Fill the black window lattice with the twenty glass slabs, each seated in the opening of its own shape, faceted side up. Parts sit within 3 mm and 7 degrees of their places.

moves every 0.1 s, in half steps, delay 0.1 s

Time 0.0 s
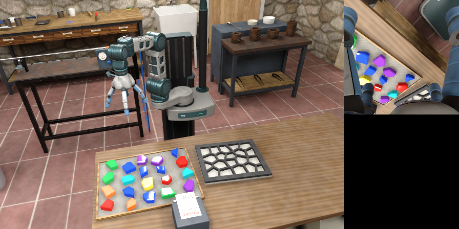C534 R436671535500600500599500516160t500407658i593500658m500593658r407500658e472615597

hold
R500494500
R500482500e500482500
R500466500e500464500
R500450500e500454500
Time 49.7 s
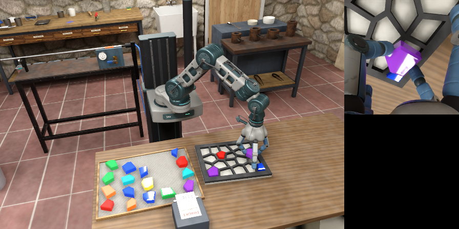C534 R586716488500600501600500491040t500470656i598500655m500529658r403500656e537611525

R514526498
R502518500500498498500
hold
hold
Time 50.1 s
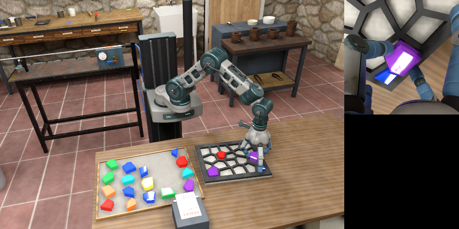C534 R589721488500600500600500499040t500470656i598500656m500529658r403500656e542615524

hold
hold
R500500500
R500502500
R500504500
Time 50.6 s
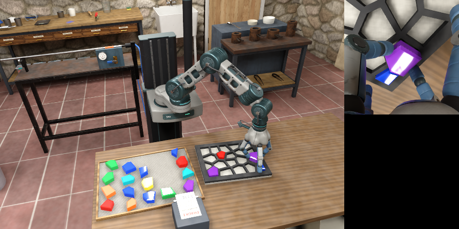C534 R589721488500600500600500499040t500470656i598500656m500529658r403500656e542615524

R500504500
R500506500
R500508500
R500508500
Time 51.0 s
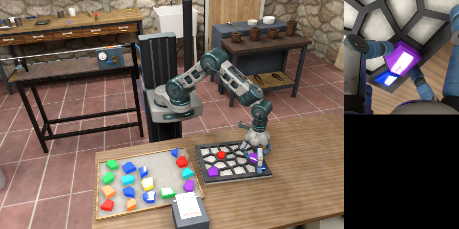C534 R589722488500600500600500499040t500470656i598500656m500529658r403500656e542615523

R500508500
hold
R500502500
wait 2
Rt500510497m500482493
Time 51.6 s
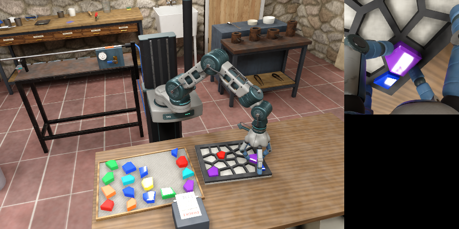C534 R589724488501600500600499499040t500470656i598500656m500529657r403500656e543616523

Rt500501500m500501500
Rt500498500m500502500
Rt500496500m500504500
R500502500m500504500
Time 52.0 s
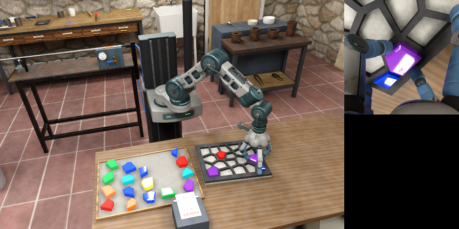C534 R589724488501600500600499499044t500468657i598500656m500531658r403500656e542616523

hold
Rt500500499m500504500
hold
R500496500m500504501
R500486500
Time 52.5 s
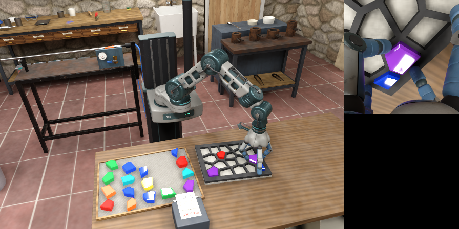C534 R589724488500600500600500499049t500466656i598500656m500534657r403500656e542616523

R500474500t500500501i509500495r491500495
R500466500t500499501i515500491m500501500r483500490
R500470500i515500491r482500489
Rt500499501i514500491r483500489
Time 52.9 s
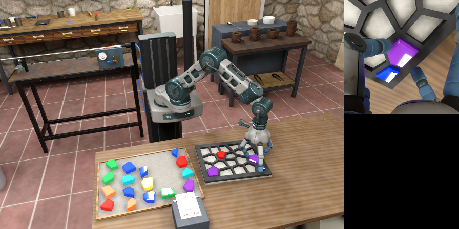C534 R589718488500600500600500499052t500465657i607500650m500536658r392500650e541614524

Ri511500492r488500491
Rt500499500i510500492r492500493
Ri507500494
R498498500t500494500m500505500
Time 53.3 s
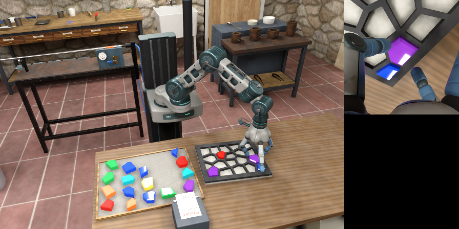C534 R589717488500600500600500499053t500464658i621500641m500536658r378500640e541613524

R489488499t500493500m500507500r499500499
R475476498500496500500t500494500r499500499
R448472497500494500500
R421476497500490500500
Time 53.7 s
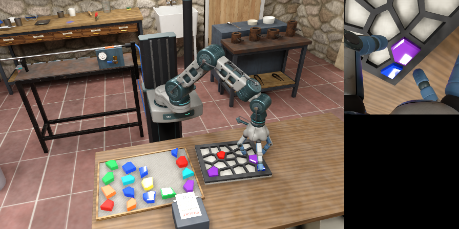C534 R586714488500600500600500500066t500458657i623500639m500543658r377500639e538611525

R396484496500488502500
R379490494500486502500
R372496493500484502500
R370498494500484500500
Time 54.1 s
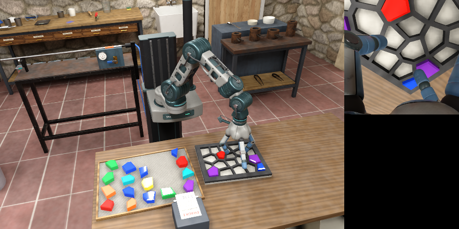C534 R563711486500600499600500510067t500457657i624500638m500543658r376500638e523604527

R370498494500484500500
R370498494500484502500
R370500494502484501500
R370500494502484501500
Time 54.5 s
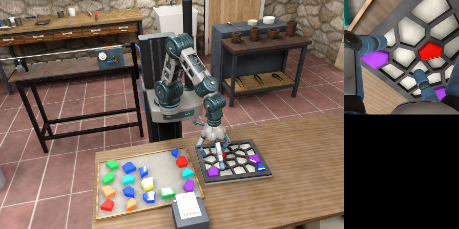C534 R536711485500600499598500522067t500457657i624500638m500543658r376500638e505599529

R370500494500486502500
R370500494500486502500
R370500494500484502500
R370500494500484502500
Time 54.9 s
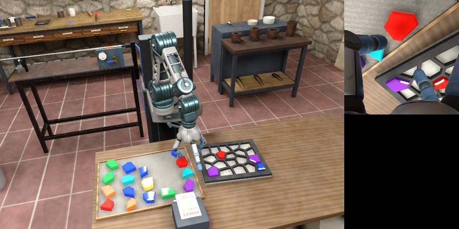C534 R509711484500600500594500533067t500457657i624500638m500543658r376500638e488597531

R370500494500486500500
R372500493500486500500
R370500494500484502500
R370500494500484502500
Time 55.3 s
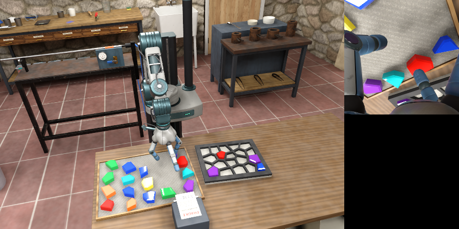C534 R482711482501600500590499544067t500457657i624500638m500543658r376500638e474596534

R372500493500484502500
R375504495500486500500
R385510494498488500500
R400518495498488500500
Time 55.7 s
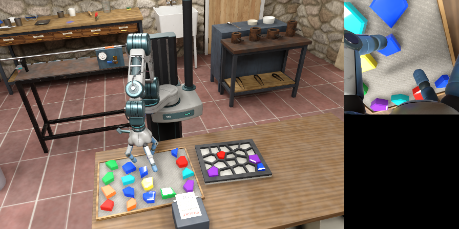C534 R455712481501600500585499553067t500457657i624500638m500543658r376500638e461597534

R423526497499490502500
R444530498500494502500
R468528498
R485522500
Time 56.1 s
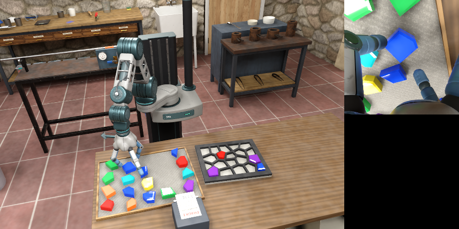C534 R440717480500600500581499559067t500457657i624500638m500543658r376500638e452600530

R498512499
R500504500498498500500
hold
R500500500500500500500
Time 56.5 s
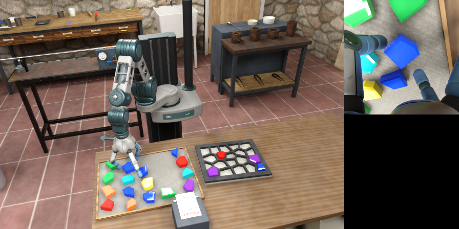C534 R439720480500600500580500559067t500457657i624500638m500543658r376500638e450601528

hold
hold
R500514500t500505500m500494500
R500528502
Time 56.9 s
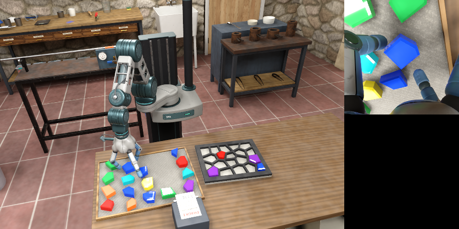C534 R439720480500600500581500559067t500457657i624500638m500543658r376500638e450601528

R500530500t500505500
R500522500t500505500m500494500
R500512500t500505500m500495500
Rt500505500m500495500
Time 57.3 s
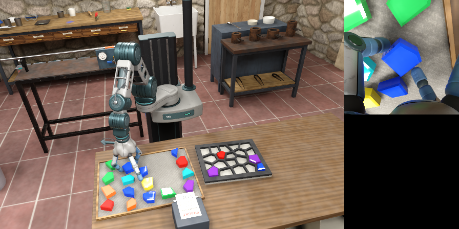C534 R439725480500600500581500559053t500464657i624500638m500536658r376500638e449603524

Rt500505500m500494500
Rt500505500m500499500
Rt500504498m500492497
Rt500512495i495500504m500480492r503500503
Rt500518491i493500506m500469485r506500506
Rt500520491m500468484r507500506
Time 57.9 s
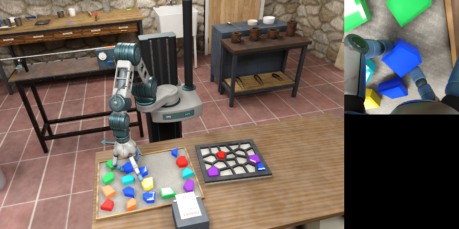C534 R439726480500600500581500559045t500468657i623500639m500533658r377500639e449604524

Rt500520491i493500505m500467483r508500506
R500492500i493500505r507500506
R500480500i493500505r507500505
R512464499500502500500i493500505r507500505
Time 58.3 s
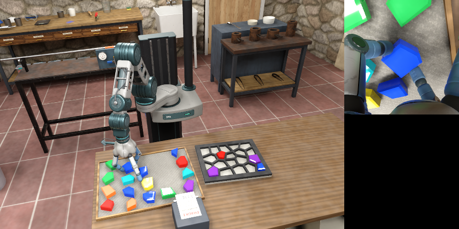C534 R439725480500600500581500559044t500470656i614500646m500532657r385500646e449603524

R531450500500504500500i493500505
R563448496500506500500i493500504r505500503
R596456494500508500500i493500504r504500502
R617472491500510500500
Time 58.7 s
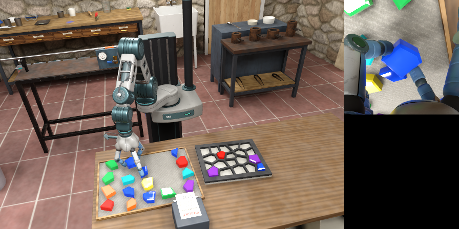C534 R445716480500600499582500557044t500470656i606500651m500532657r392500651e454599530

R628488490502510500500t500519492i494500503r504500502
R630496492502510500500r505500503
R630498492502510500500
R632498491500512500500
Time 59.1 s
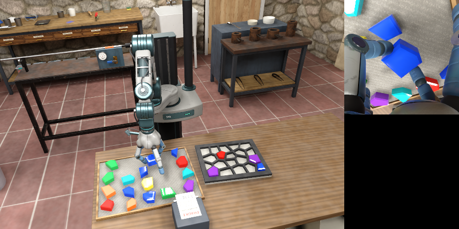C534 R471713478500600500586500551044t500470656i600500655m500532657r397500653e468598530

R632500491500512500500
R632500491500510498500
R630500492500510498500
R630498492500510498500
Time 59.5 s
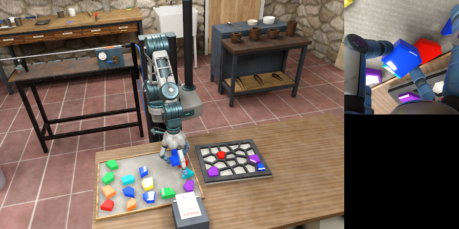C534 R499713476500600500590500543044t500470656i599500655m500532657r399500655e483598527

R630500492500510500500
R630500492500510500500
R632500491500512498500
R630498492500512498500
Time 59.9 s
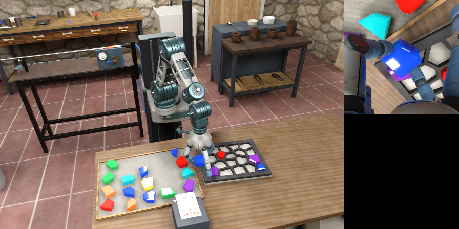C534 R526713475499600500593501536044t500470656i599500655m500532657r400500655e499601522

R630500492500510498500
R622504492500510500500
R610510493500510500500
R589516494498508499500
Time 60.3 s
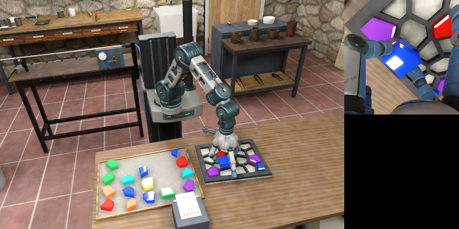C534 R553713473499600501596500528044t500470656i599500655m500532657r400500655e516606519

R567526495498504499500
R541528498500502498500
R518526497
R504518499
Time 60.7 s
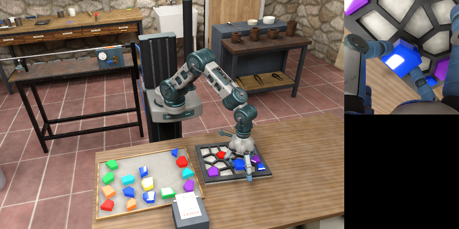C534 R568718472499600501597501524044t500470656i599500655m500532657r400500655e528613516

hold
hold
hold
hold
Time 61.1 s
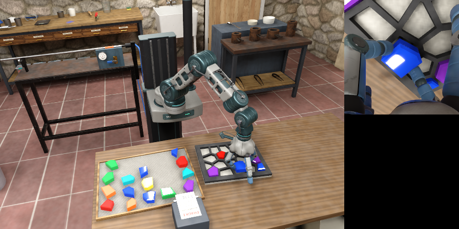C534 R569721472500600500597500524044t500470656i599500655m500532657r400500655e529614515

R500500500
R500502500498502500500
R500504500
R500506500500500500500
R500508500
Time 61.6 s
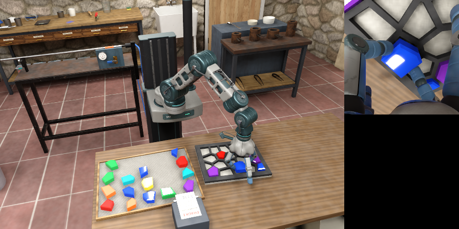C534 R569721472500600500597500523044t500470656i599500655m500532657r400500655e529614515

R498508499
R498508500
R500508500
hold
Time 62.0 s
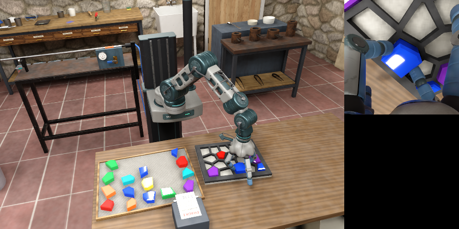C534 R569723472500600500597500523044t500470656i599500655m500532657r400500655e529615514

R500500500
hold
hold
hold
hold
R500502500
hold
hold
R500500500
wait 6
